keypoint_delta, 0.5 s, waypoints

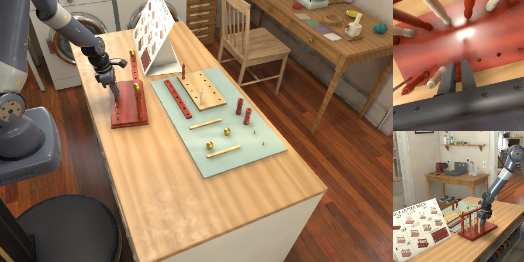R -299 820 1025, 24 97 5, 21 0 -98, 12. Base. Camera 891, 3 71 70, 100 -4 0

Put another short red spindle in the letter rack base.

R501500500496501513502501487 B500501500
